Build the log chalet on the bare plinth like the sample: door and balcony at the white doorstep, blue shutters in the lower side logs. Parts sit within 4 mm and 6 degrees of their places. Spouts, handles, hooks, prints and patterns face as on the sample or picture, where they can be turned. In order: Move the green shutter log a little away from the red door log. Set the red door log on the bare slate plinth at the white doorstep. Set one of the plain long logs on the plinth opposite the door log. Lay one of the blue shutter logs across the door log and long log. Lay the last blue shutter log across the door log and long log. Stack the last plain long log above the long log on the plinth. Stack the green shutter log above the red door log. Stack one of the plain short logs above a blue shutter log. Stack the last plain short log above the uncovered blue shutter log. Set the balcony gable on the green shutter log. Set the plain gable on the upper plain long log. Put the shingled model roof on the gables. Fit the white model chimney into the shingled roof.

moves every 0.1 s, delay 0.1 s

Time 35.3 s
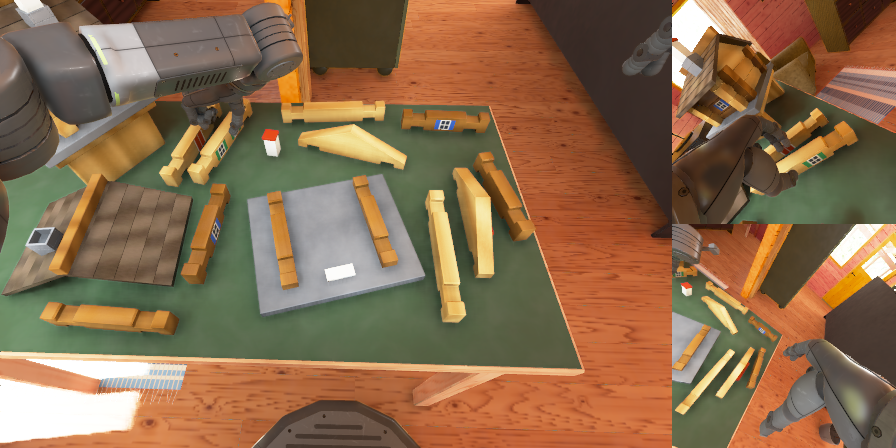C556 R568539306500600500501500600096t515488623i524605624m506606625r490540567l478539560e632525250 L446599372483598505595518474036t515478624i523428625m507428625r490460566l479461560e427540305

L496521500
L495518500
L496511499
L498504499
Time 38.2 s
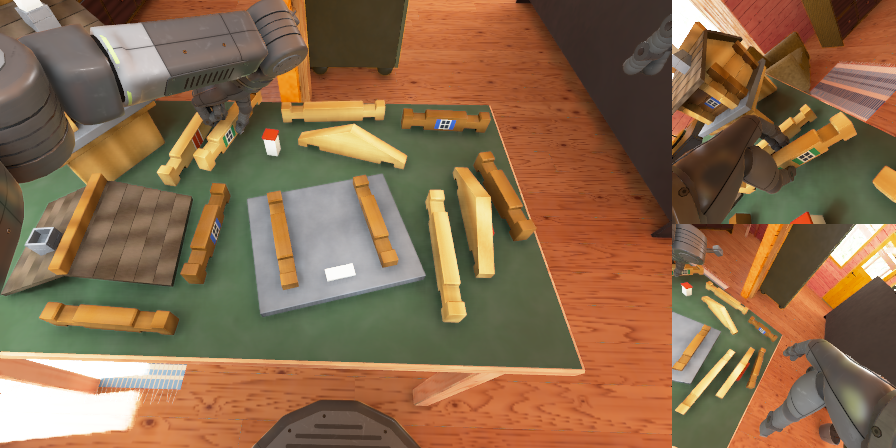C556 R568538305500600500501500600096t515488623i524605624m506606625r490540567l478539560e632524250 L450601373488599503596512473018t514472624i524439625m507438624r490458557l478458551e429541306

Lm499509497
L498499499t503478493i498512496
L498501499501498500500t502480494i498511496m499509497
L498503499501497500500t502483495i499510497m499507497
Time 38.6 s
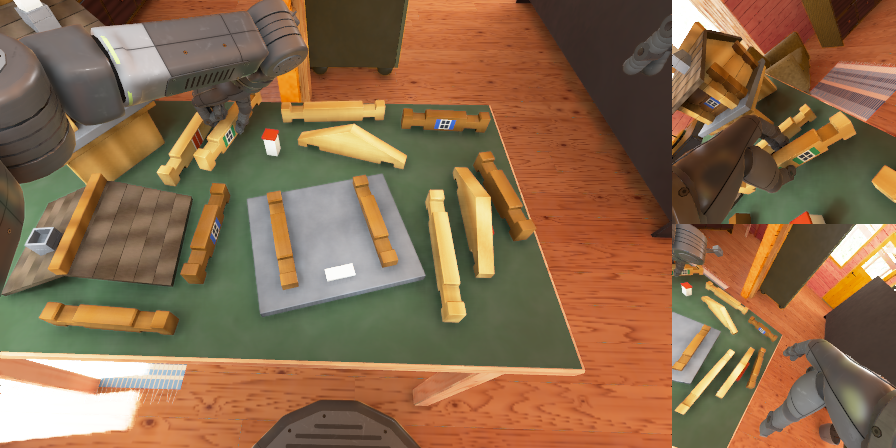C556 R568538305500600500501500600096t515488623i524605624m506606625r490540567l478539560e632525250 L450601373488599504596512474018t514471624i523438625m506438625r490457556l478458551e429541306

L499507499500497500500t502484495i499509497
L499509499t502485496i499508498m500505498
L499511498t502486496
L499511498t502487496
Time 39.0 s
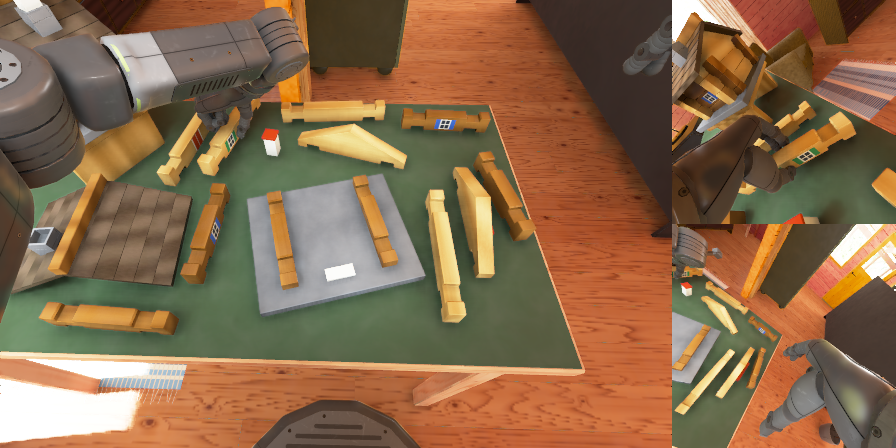C556 R568538305500600500501500600096t515488623i524605624m506606625r490540567l478539560e632525250 L450605373488599503596512477018t514471624i524438626m506438625r490457556l478458551e430544306

L499508499i499507497m500505498
L499505500t502488497m500504498
Li499506498
Lt502485496i499508498m499506498
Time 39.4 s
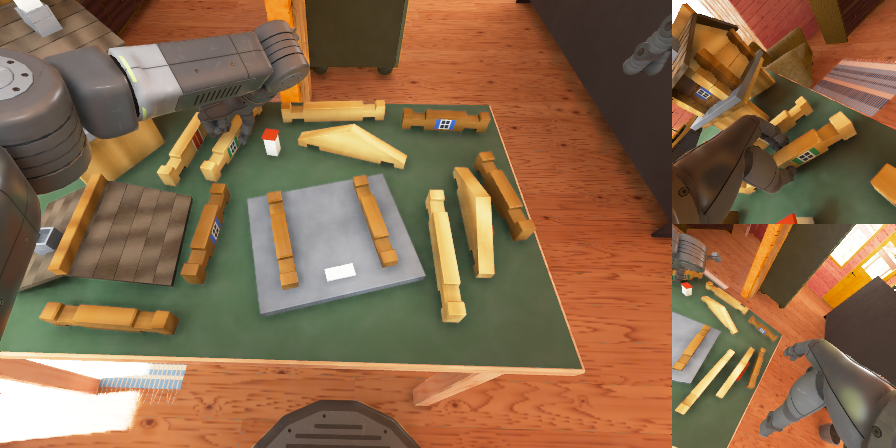C556 R568538305500600500501500600096t515488623i524605624m506606625r490540567l478539560e632525250 L450608373488599503596512477019t515472624i524438625m507437625r490457556l478458551e430545306

Lt502481494i498510497m499507497
Lm499508497
hold
Lt501491498i500505499m500504499
Lt500501500i501500500m501500500
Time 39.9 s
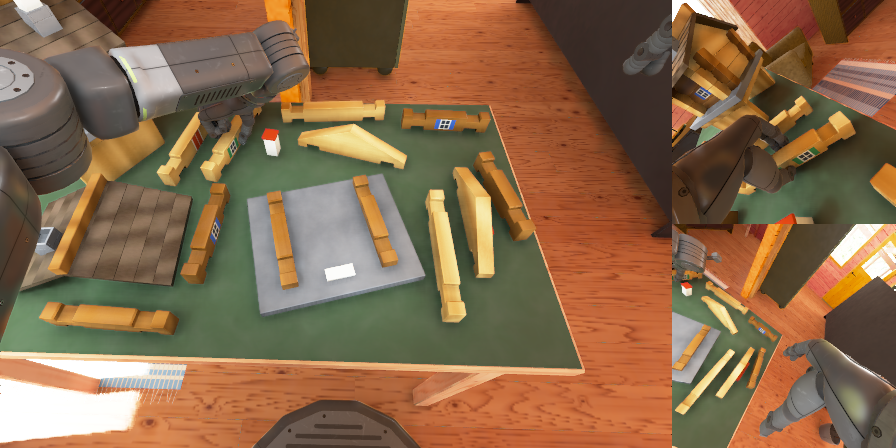C556 R568538305500600500501500600096t515488623i524605624m506606625r490540567l478539560e632525250 L450608373488599503596512477018t514471624i523438625m506438625r490457556l478458551e430545306

L499498499t500501500i500499500m500499500
L499498499t500501500i500498500m500498500
L499495499t500501500i500498500m500498500
L500492498t500502500i500497500m500497500
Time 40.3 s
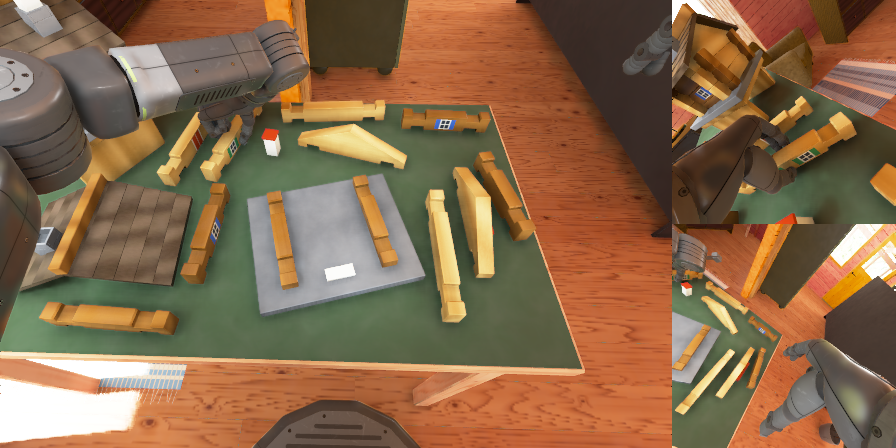C556 R568538305500600500501500600096t515488623i524605624m506606625r490540567l478539560e632525250 L450607373488599503596512477022t514474624i524436626m506436625r490457556l478458551e430545306

L501485498t500508500i500490500m500492500r500502503l501502502
L501477499i500490500m500491500r500503504l501503503
L496470504501499501500r500502507l500501504e503484499
L487468513501497503500t501502500l500501503e509483499
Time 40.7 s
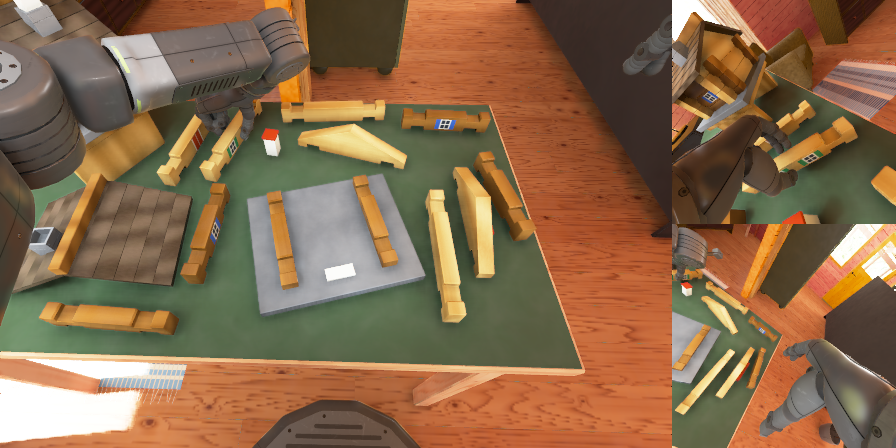C556 R568538305500600500501500600096t515488623i524605624m506606625r490540567l478539560e632524250 L450601373488599503596512477038t514480624i524427626m506428625r490459559l479461553e430541306

L476478519501496504500r500501503
L466496520500496503500m500499500r500500502l500500502
L465510513500497502500r500500502
L472516503r500500502l501500502
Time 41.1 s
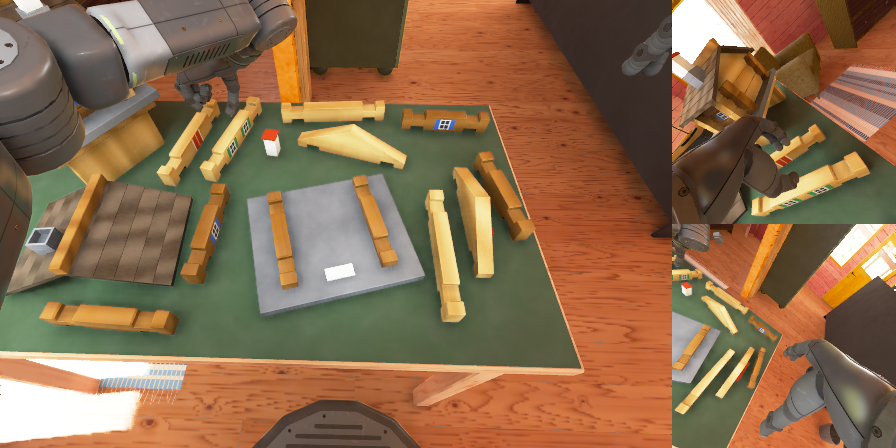C556 R568539306500600500501500600096t515488623i524605624m506606625r490540567l478539560e632525250 L442594380484599503597516481041t515481624i524426626m507426625r490460563l478461556e433540306

L484513496r500500502l501500502
hold
L498500498l500500502
Ll500500501
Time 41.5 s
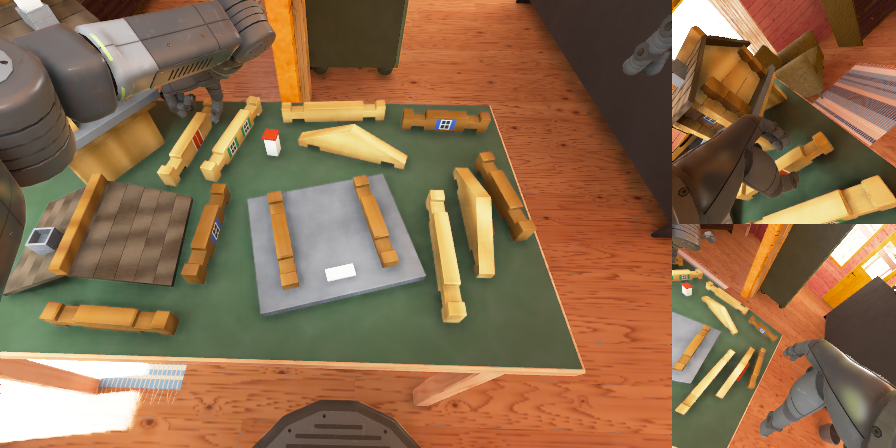C556 R568538305500600500501500600096t515488623i524605624m506606625r490540567l478539560e632525250 L435599380483599503597517482041t515481624i524425626m507425625r490460566l479461558e429542306

hold
Lt500497500i500502500m500503500
Lt500494499i500504499
Lt500498500i500502500m500502500
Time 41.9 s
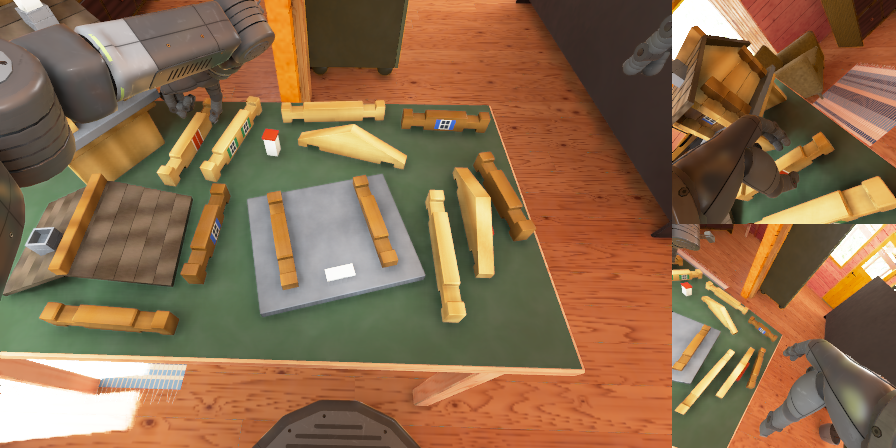C556 R568539305500600500501500600096t515488623i524605624m506606625r490540567l478539560e632525250 L434599380483598503597517482037t515479624i524427625m507427625r490460566l479461559e429542306

Lt500494499i500504499m500503499r500500499
Lt500501500i500499500m499500500r499500500
Li500499500m500499500r500500501
Lt500503501m500499501r500500501
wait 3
L496507500
L493515500
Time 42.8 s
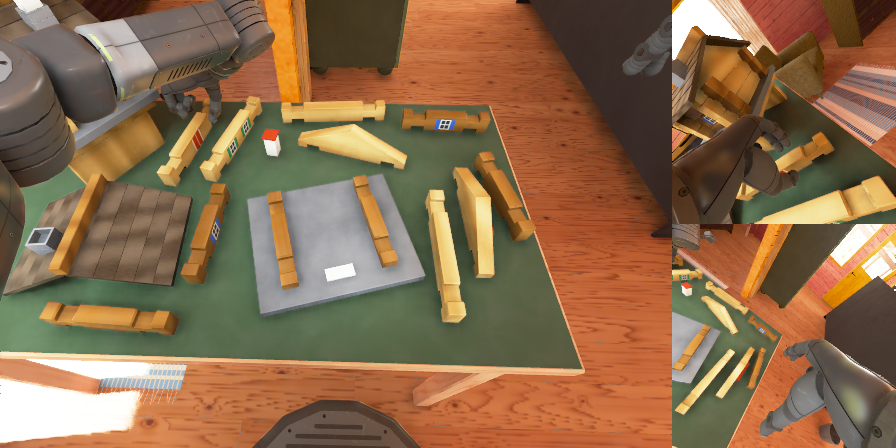C556 R568539305500600500501500600096t515488623i524605624m506606625r490540567l478539560e632525250 L434600380483598503597517482036t515479625i524428625m506428626r490460566l479461559e429543306

L493520500
L495518500
L497511500
hold
